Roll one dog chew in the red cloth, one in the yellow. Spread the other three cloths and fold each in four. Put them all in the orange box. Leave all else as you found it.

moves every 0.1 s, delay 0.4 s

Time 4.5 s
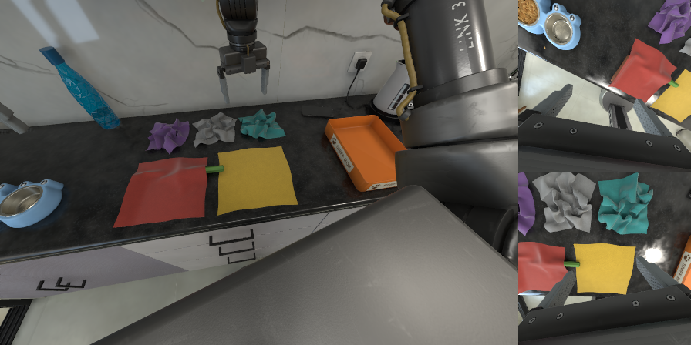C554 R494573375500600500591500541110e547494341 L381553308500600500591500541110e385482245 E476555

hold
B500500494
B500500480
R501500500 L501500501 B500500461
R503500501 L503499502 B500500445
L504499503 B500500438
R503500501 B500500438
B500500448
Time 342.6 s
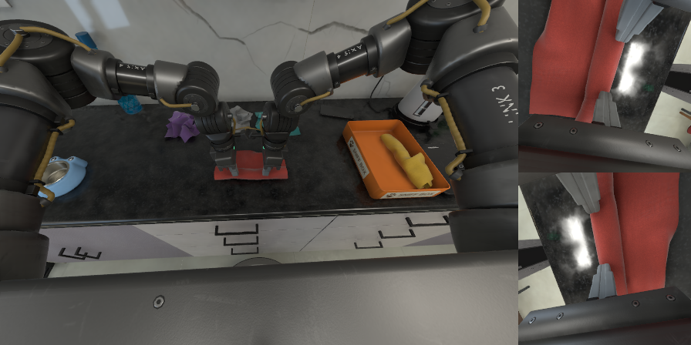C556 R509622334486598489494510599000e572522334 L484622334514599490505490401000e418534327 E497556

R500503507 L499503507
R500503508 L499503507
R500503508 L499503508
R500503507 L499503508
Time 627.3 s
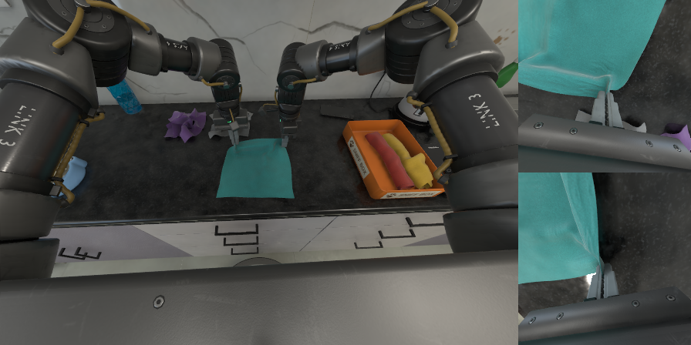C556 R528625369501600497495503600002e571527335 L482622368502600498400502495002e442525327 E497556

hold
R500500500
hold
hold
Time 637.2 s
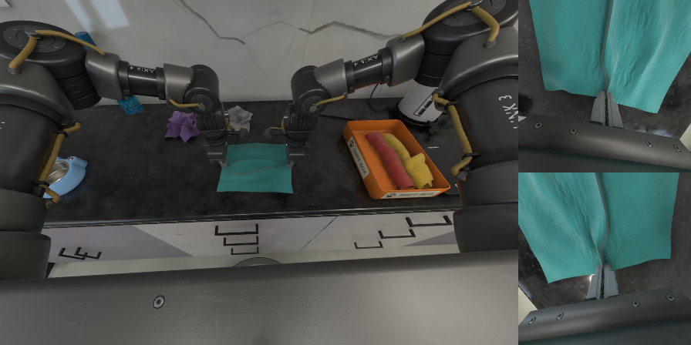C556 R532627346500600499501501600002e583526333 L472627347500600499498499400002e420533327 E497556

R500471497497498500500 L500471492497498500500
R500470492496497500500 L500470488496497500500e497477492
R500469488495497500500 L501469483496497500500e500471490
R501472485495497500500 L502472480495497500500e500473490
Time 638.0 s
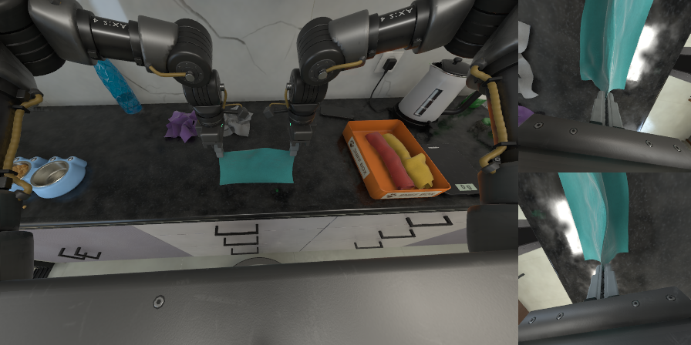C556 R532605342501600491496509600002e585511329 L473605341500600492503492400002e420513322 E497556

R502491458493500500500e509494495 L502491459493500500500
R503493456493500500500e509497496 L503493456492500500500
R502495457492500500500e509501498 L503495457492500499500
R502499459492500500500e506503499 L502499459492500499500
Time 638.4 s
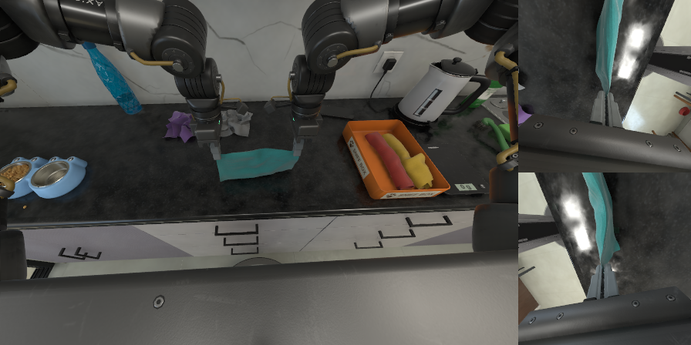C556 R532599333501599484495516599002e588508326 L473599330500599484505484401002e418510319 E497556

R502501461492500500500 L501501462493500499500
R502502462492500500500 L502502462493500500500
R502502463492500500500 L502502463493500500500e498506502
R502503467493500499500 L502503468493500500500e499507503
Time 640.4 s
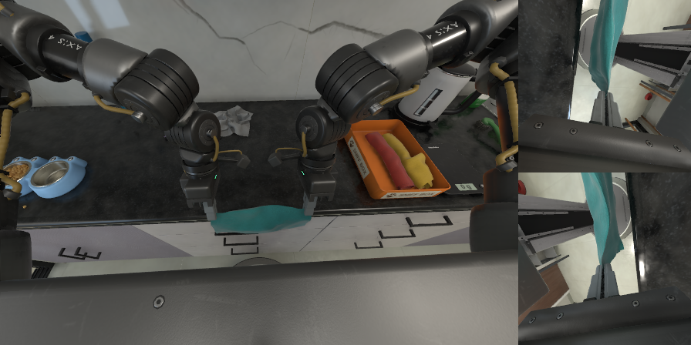C556 R534602291503591459496541591002e591516329 L476603288501591460505459409002e414519322 E497556

hold
R500501500 L500501500
R500506500 L500506500
R500512500 L500511500
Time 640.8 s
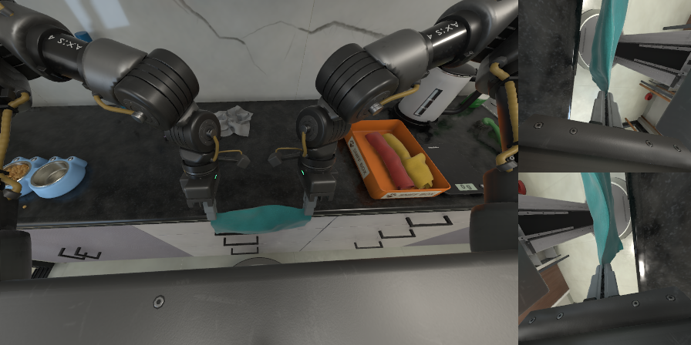C556 R534602292503591459496541591002e591516329 L476603289501591460505460409002e415519322 E497556

R500517500 L500516501
R500519501500500501500 L499519501
R500519501 L500520501500499499500
R500520502 L500520502
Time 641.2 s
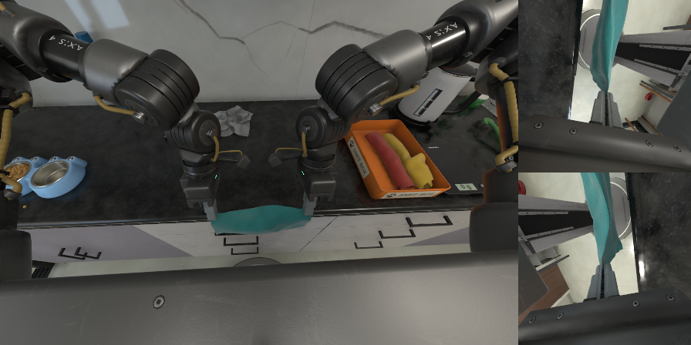C556 R534604292503591460496541591002e591518330 L476604289502591460505460409002e415521323 E497556

R499520508 L499519508501500500500
R499519516501500500500e497512504 L499519516
R499517526502500500500e497506502 L499517526502500500500
R499514532503500500500 L499514532503500500500
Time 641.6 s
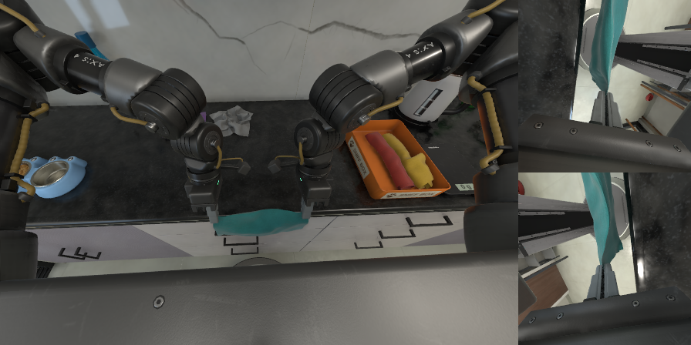C556 R534611292502591459495541591002e590524332 L476611289502591459505459409002e415527325 E497556

R498510533503500500500 L497510534504500500500
R498505532503500500500 L498505532503500500500
R498503532503500500500 L498503532503500500500e502495500
R498502533503500500500 L499502532e505493500
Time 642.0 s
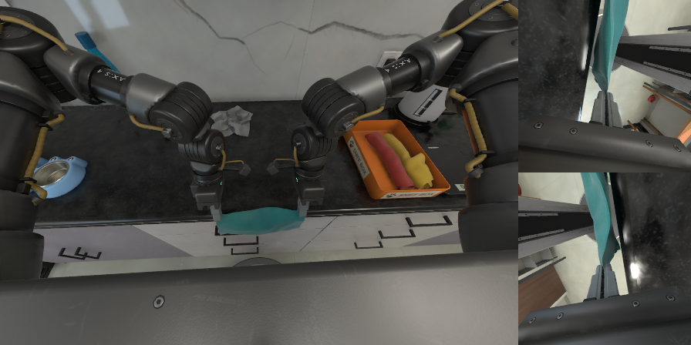C556 R534618299502592461495539592002e589528333 L475618296502592461505461408002e416531326 E497556

R498502533 L499501533502500500500
R499501533502500500500 L498501533502500500500
R499501533502500500500 L498501533502500500500
R498501533502500500500 L498502533502500500500
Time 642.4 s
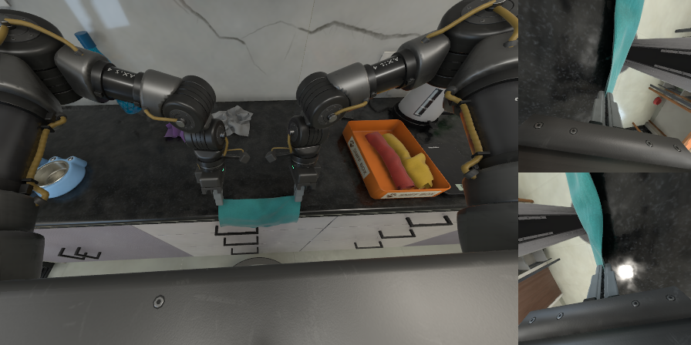C556 R533621312502593464495536593002e587528334 L474621309502593464505464407002e417530326 E497556

R498501533502500500500 L499501533502500500500
R498501534502500500500e488495501 L498501534
R498501534502500500500 L498501534502500501500
R498501535502500500500 L498501535
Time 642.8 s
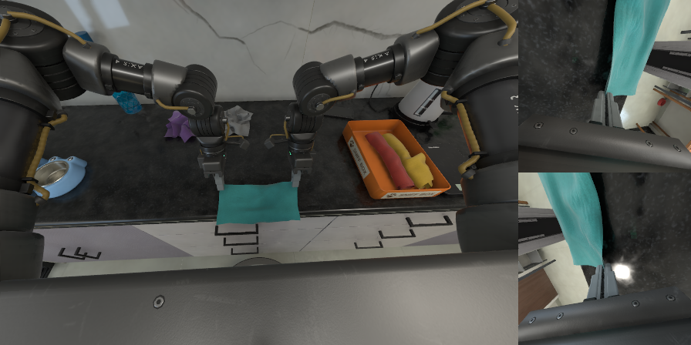C556 R533621325502594466495534594002e585527334 L474621322502594466505466406002e419529326 E497556

R498501533 L499501534502500500500
R499502531502500500500 L499501532502500500500
R499502526 L499501526502500500500
R499502522 L498502522502500500500
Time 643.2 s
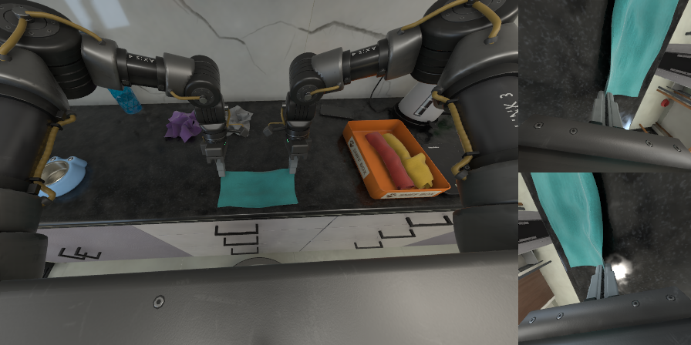C556 R532622338502595468495532595002e579526334 L473622335502595468505468405002e425529327 E497556

R499503517501500500500 L499503517
R499505513502500500500 L499505513501500500500
R499507510 L500508510501500500500
R500509508 L500509508502500500500
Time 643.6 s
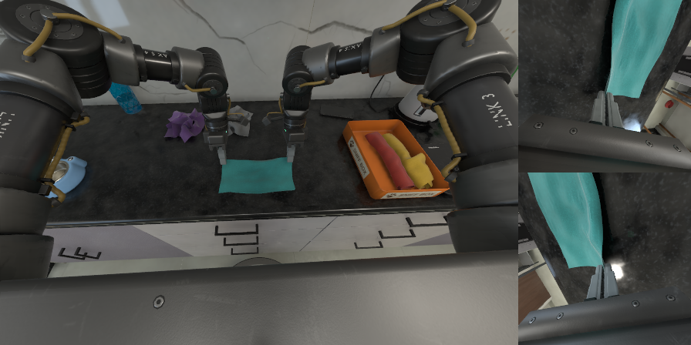C556 R531622350501595470495530595002e573527335 L472622347502595470505470405002e430530328 E497556

R500509507501500500500 L500509507
R499507505 L499507505
R499504503 L500504503
hold
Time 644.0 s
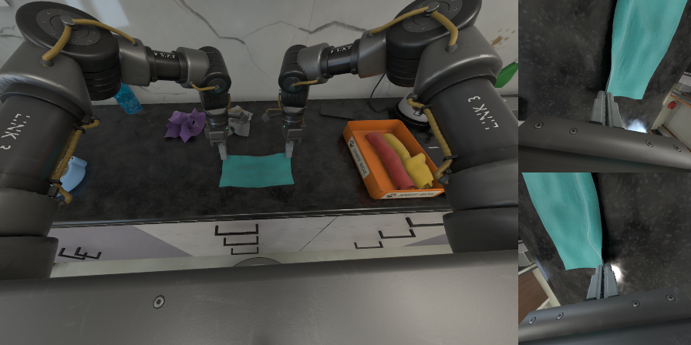C556 R531624355501596471495529596002e571529336 L472624352502596471505471404002e433532329 E497556

L500500500
hold
hold
R500500501500500500510 L500500500500500500510
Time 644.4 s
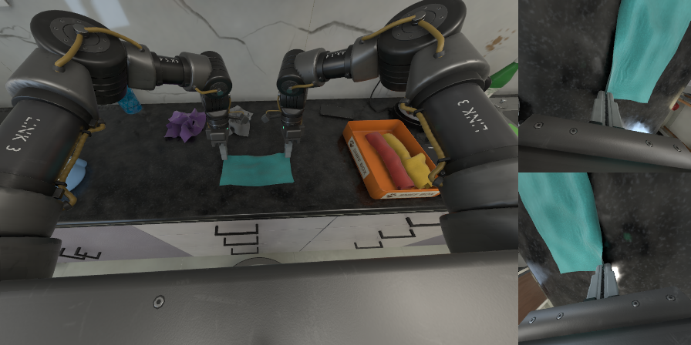C556 R531627357501596472495528596002e570531336 L472627354502596472505472404002e434533329 E497556

R500500501500500500512 L500500500500500500512
L501500501
R500500500501500500506 L501501501500500501511
R501500501
R501499502 L500500501
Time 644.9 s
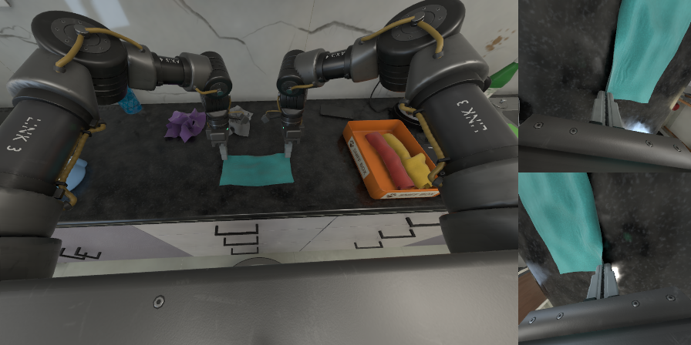C556 R531627357501596472495528596013e569531336 L472627354502596472505472404003e434533329 E497556

R500499505 L499499504
R499499508501500500504 L499499507501500500504e505498500
R499499511502500500500 L499499511502500500500e507498500
R500499513503500500504 L499499513503500500504e507498500
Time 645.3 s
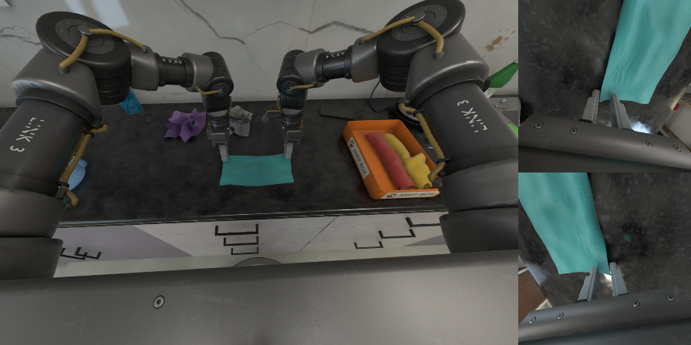C556 R531627357501596473495527596020e570531336 L472627354501596472505472404020e435534329 E497556

R500499512503500501500 L500498512503500500500e505499500
R500497509504500501511 L500496509504500500511e500495499
R499489505505500500500 L500489505505500500500
R499480502506500500511 L499481502506500500510
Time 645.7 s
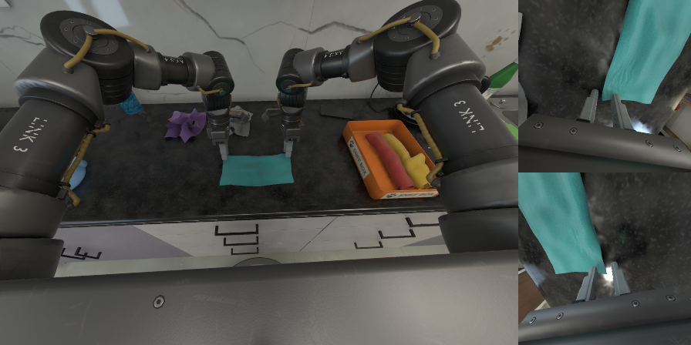C556 R531627361501597474495526597028e568531336 L472627358501597474505474404028e437533329 E497556

R500473499506500500500 L500473500507500500500
R500472499506500500500e512475493 L500472499506500500500
R501481499504500500500 L500481499504500500500
hold
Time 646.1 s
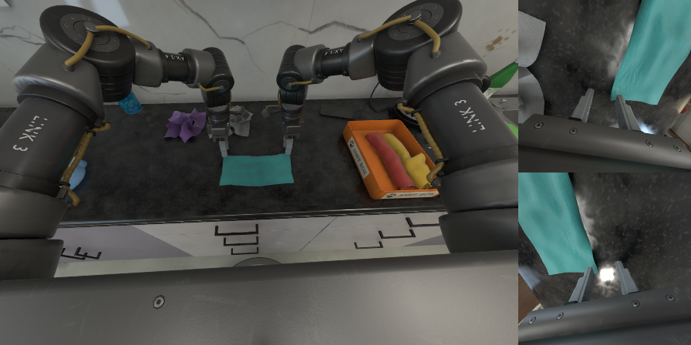C556 R530624364501598480495520598046e569528335 L472624361501598479505479402046e436529328 E497556

L500500501
hold
hold
hold
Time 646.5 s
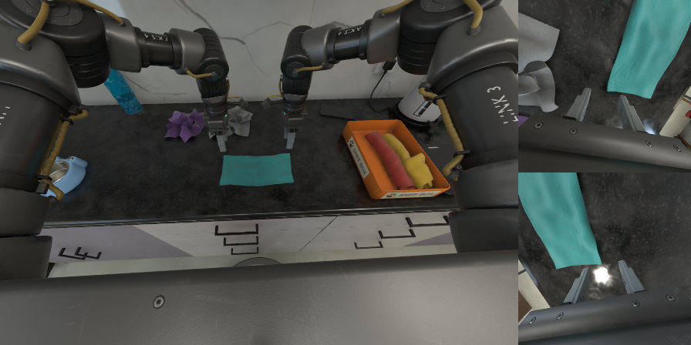C556 R531616364501599487495513599050e573521334 L472616361501599486505486401049e432523327 E497556

hold
L500499499
hold
hold
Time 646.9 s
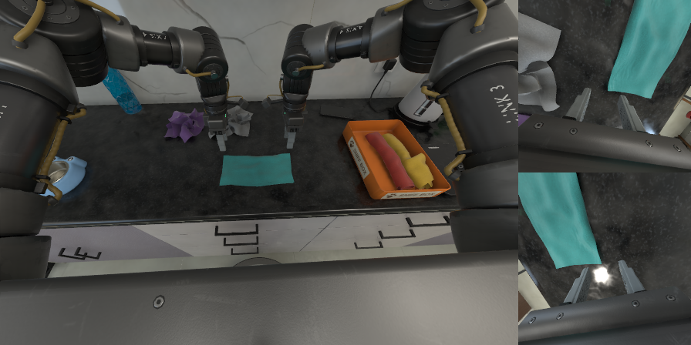C556 R531616364501599486495514599050e573521333 L472616361501599486505486401049e432524327 E497556

hold
R499499499499496502500 L501499496502504499500
R498499499499492504500 L502499491504509497500
R497499499499489505500 L503499488505512496500
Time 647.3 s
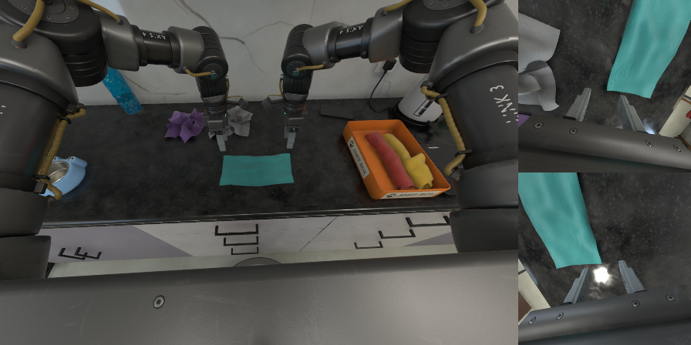C556 R531616364501599486495514599050e573521334 L472616360501599486505486401049e432523327 E497556

R497498499498487506503 L503499486506514495503
R496498499498486507500 L504498485507515495500
R497498499498485507500 L503498484507516495500
R496499498499484507500 L504498483508517495500
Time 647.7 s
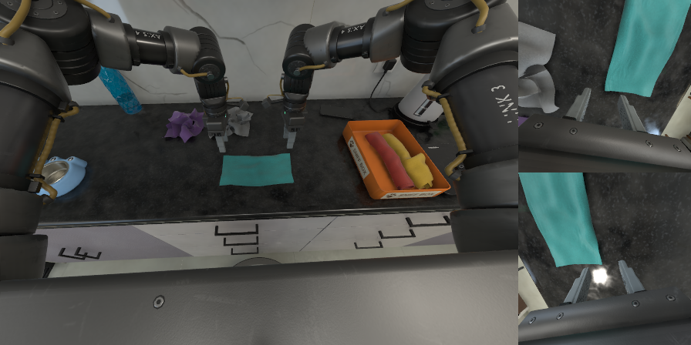C556 R530616363498599485486514598050e574521333 L472615358503599490495490401049e428522326 E497556

R496498498499484507500 L504499483508518495500
R495499498499484507500 L504499482508518496500
R495498498499483507500 L504499483508518498500e491492495
R494499498500483506500 L505499484509518499500
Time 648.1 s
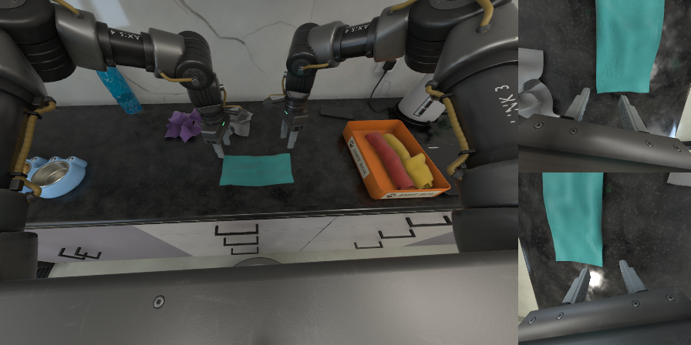C556 R529615363492598482465515593053e575521333 L474615352508600499474501403052e419520324 E497556

R494499498500484506500 L506499485509517500500
R493500497500484505500 L507500484508517501500
R492501497499484504500 L508501485507517503500
R490501497500483503500 L510502484508518504500
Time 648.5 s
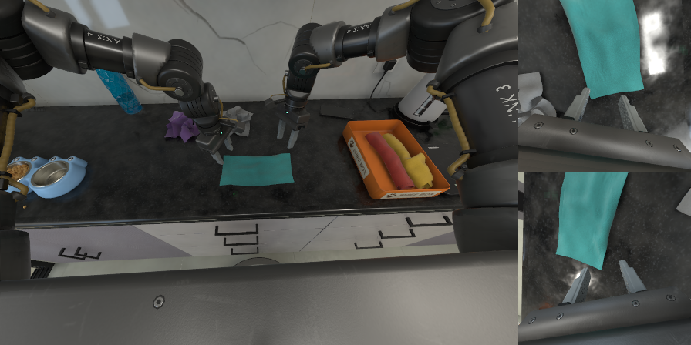C556 R527614362488597478444511582053e575521333 L476615345512599508451513414052e415517322 E497556

R489502497500482503500 L513502484508518505500
R488502496500482503500e484503501 L515502483508518505500
R486503496499482503500 L516503483508518506500
R485504495499482503500 L516504484508518506500e533494502
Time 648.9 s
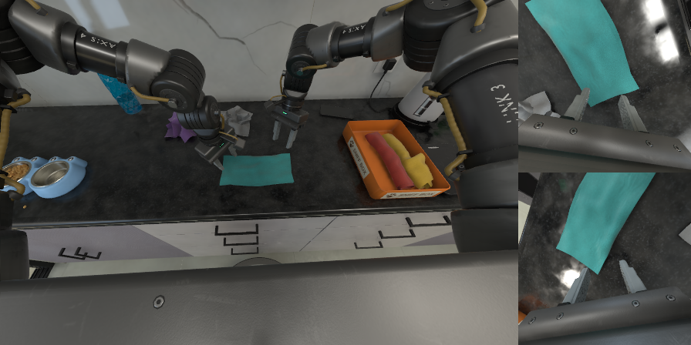C556 R523615361487596475427508567053e572521333 L479615339512598516432520429052e418516322 E497556

R485504495499482503500 L517505486507518507500e536494502
R485504495500483503500 L517505488506517507500e536496501
R484504495500484503500e482507500 L517505489505516507500
R485505495500485503500 L517505492504515507500
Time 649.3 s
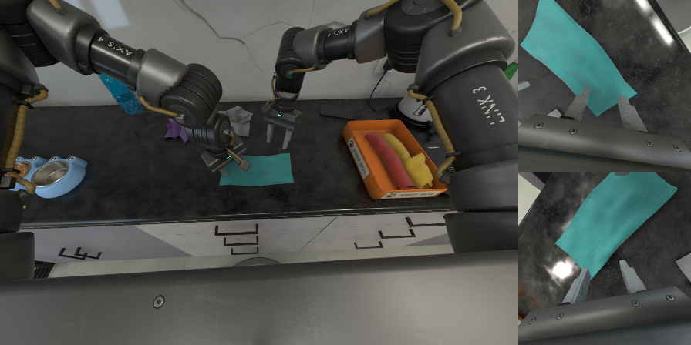C556 R518616360490595471412505547053e564522334 L485616333510597524416521451052e429514323 E497556

R485505496500486502500 L516506495502514507500
R485506496501487501500 L516506499501513507500
R484508495501488501500 L515508500501513506500
R484510495502489501500 L515509501500512506500
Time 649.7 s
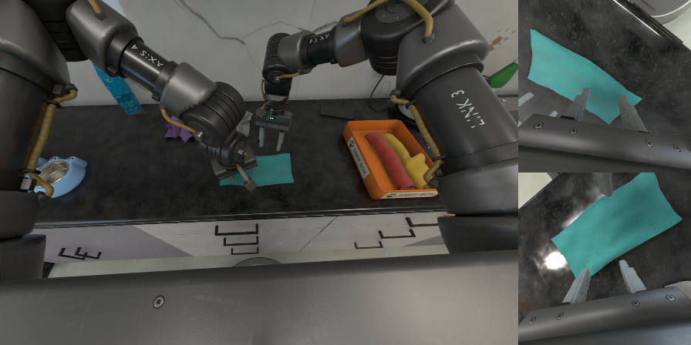C556 R512617358493595469404501526053e557524334 L491618329506595529405515472052e442513323 E497556

R485511495502490500500e483510499 L515510501500511506500
R486510495501491500500e485511499 L514509501500509506500
R489508496501493500500 L511507500500507505500
L506504500500504503500
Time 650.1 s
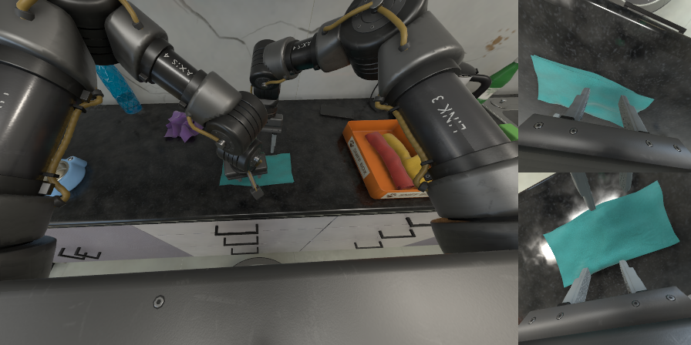C556 R506620356497595469400500510053e549525333 L497621329503596529401506489052e452515323 E497556

R497501499
R499500500500500500500
hold
hold
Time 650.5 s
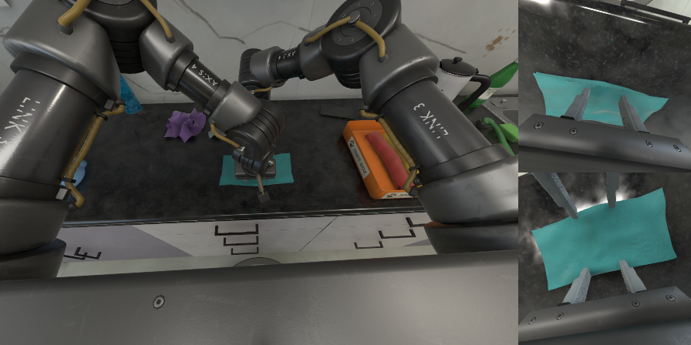C556 R502624354500596471400500500053e544528332 L502624329499596529400500499052e459517323 E497556

hold
hold
L500500501
hold
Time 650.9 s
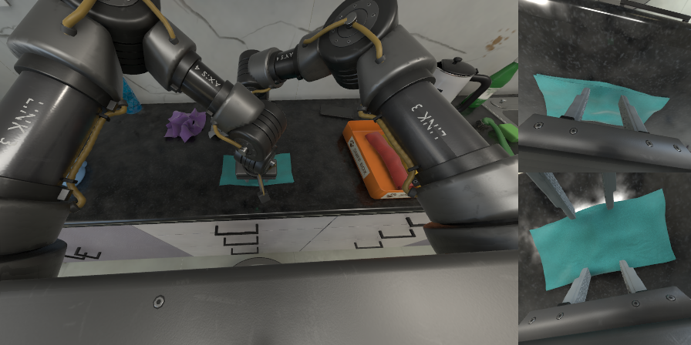C556 R502624355500596471400500500053e544528332 L502624329499596529400500499052e459517323 E497556

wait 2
R501502499 L500502500
R501504499 L500504501
R501507499e502510503 L500506502
R500507499e502511503 L501507502
R500507499 L501507501
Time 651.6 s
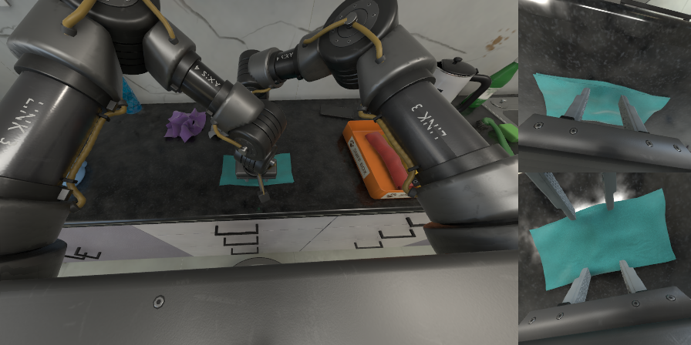C556 R502624355500596471400500500053e544528332 L502624329499596529400500499052e459517323 E497556

R501506499 L501506501
hold
L500501500500500499500
hold
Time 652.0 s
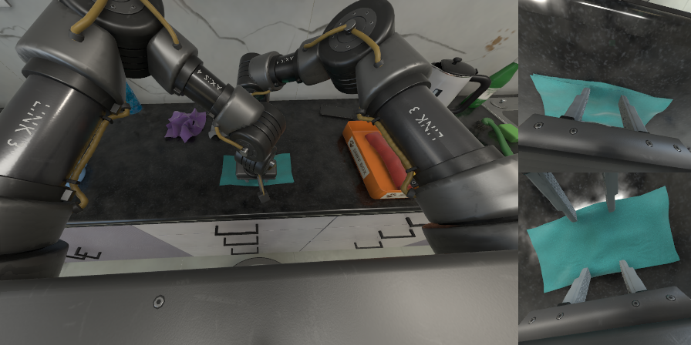C556 R502626354500596471400500500053e544532333 L502627330499596529400500499052e459520324 E497556

hold
hold
R500501500 L500500500
R500503499 L500502500
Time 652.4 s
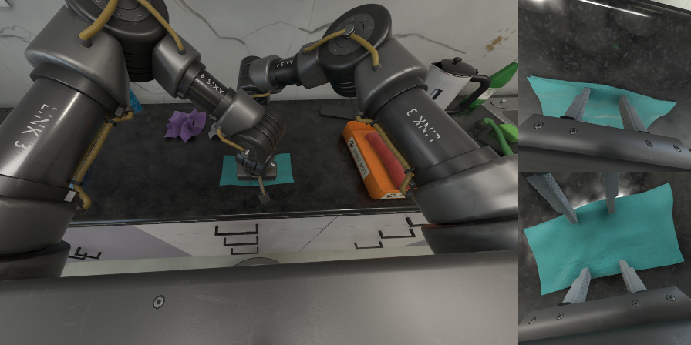C556 R502628354500596471400500500053e544532333 L502628330500596529400500499052e459520324 E497556

R500504498 L500503501
R500504498 L500504501
R500505499 L500504501
hold
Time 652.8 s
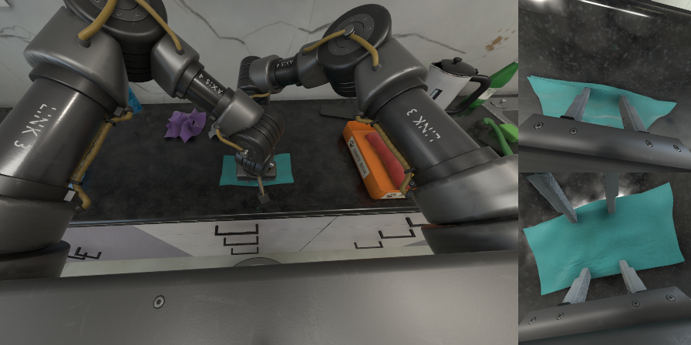C556 R502628354500596471400500500053e544533333 L502628330500596529400500499052e459521324 E497556

R500505499500499500495 L500504501500500500496
hold
R500504499 L500504501500500500496
R500504500499500500500
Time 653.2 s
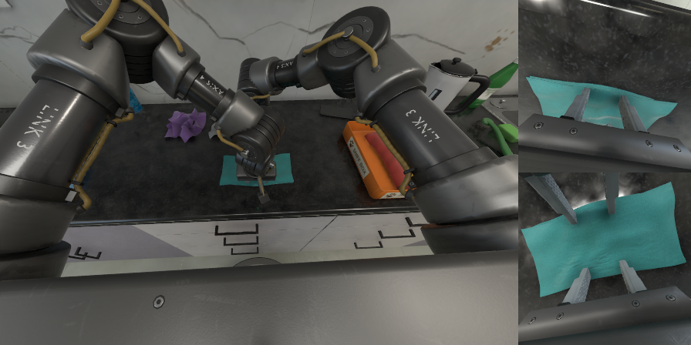C556 R502629354500596471400500500053e544533334 L502628331500596529400500499052e459521325 E497556

hold
hold
hold
hold
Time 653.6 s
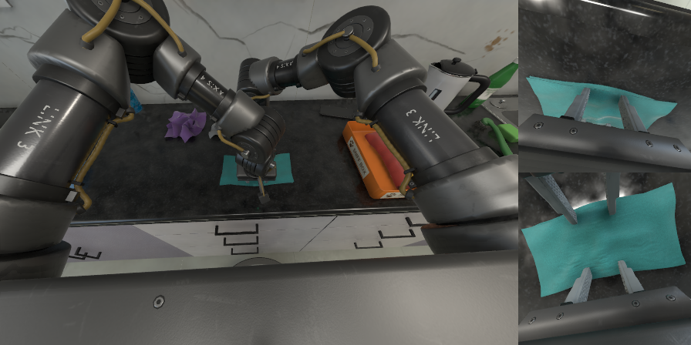C556 R502628354500596472400500499049e544533334 L502628331500596530400500499052e459521325 E497556

R500504500500500500494 L500504501500500500494
hold
R500505500
R500505500499500500500
R500504500
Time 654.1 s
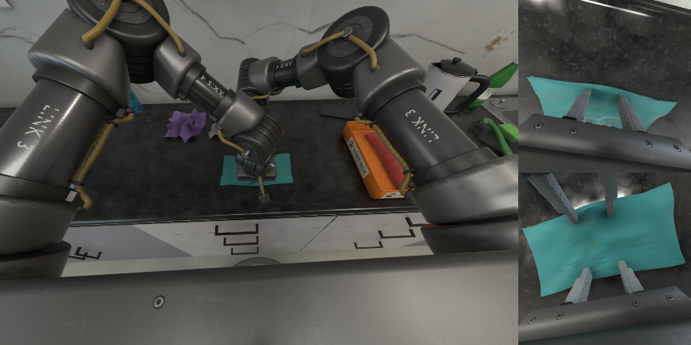C556 R502628354500596471400500499049e544533334 L502628331500595530400500499043e459521325 E497556

hold
R500505500500500500494 L499504501499500500494
hold
R500504500
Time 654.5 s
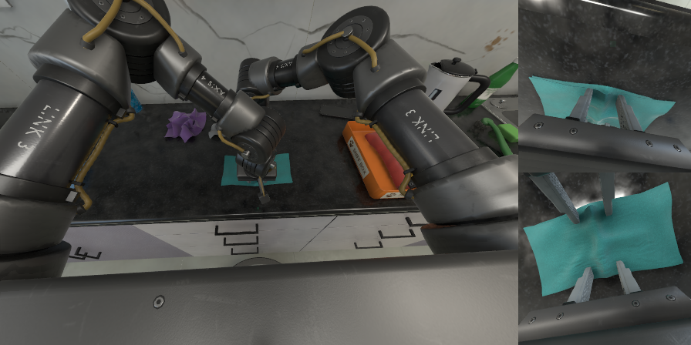C556 R502628354500596471400500499043e544533334 L502628331500595530400500499043e460521325 E497556

hold
hold
hold
R500505500499500500494 L500504501500500500494
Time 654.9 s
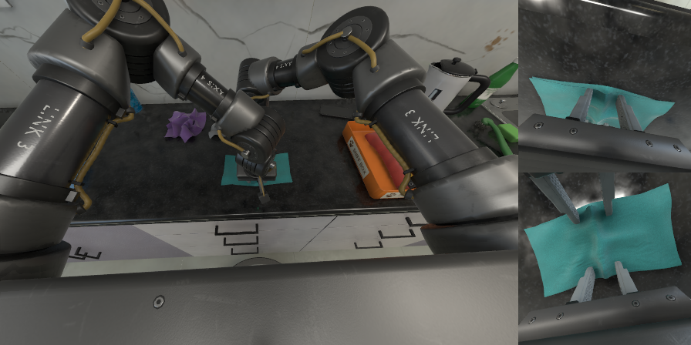C556 R502628354500596471400500499037e544533334 L502628331500596530400500499037e459521325 E497556

hold
hold
hold
R500504500500500500495 L500504501500500499494
hold
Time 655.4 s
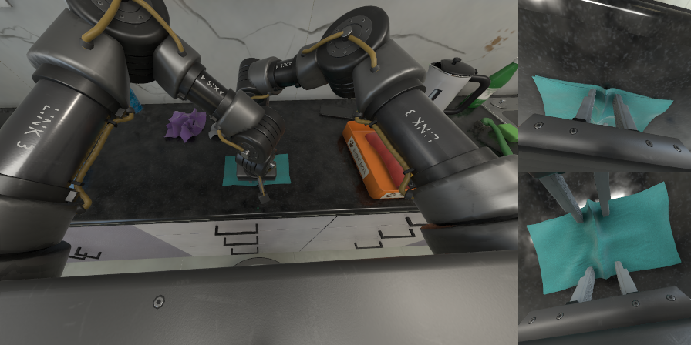C556 R502628354501596471400500499036e544533334 L502628331500595530400500499031e459521325 E497556

R500505500
L500504501499500500500
R500505500500500500494 L500504501499500500495
hold
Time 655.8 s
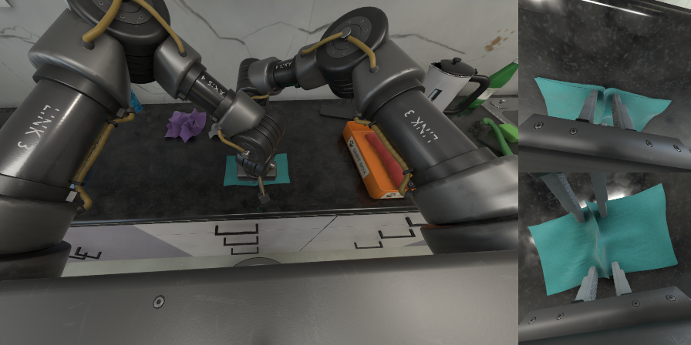C556 R502628354500596471400500499026e544533334 L502628331500595530400500499026e459521325 E497556

hold
R500504500
R500504500499500500494 L500504501500500500494
hold
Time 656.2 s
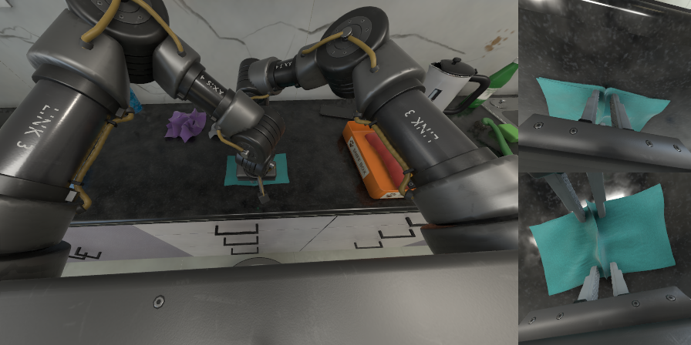C556 R502628354500596471400500500021e544533334 L502628331500596529400500499021e459521325 E497556

R501505500
hold
R501505500500500500492 L500505501500500500492
R500505500500500500492 L500504501499500500492
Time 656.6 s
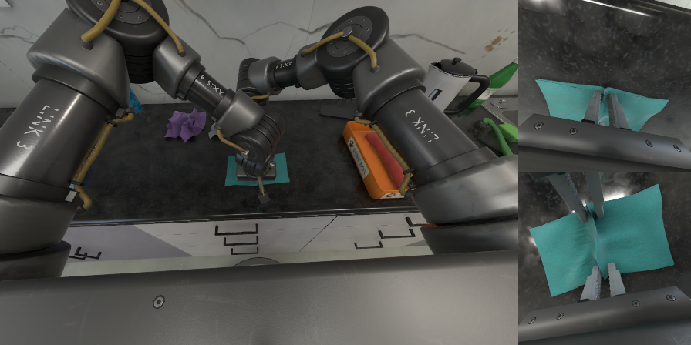C556 R502628354500596471400500500015e544533334 L502628331500595530400500499015e459521325 E497556

hold
hold
R501504500
hold
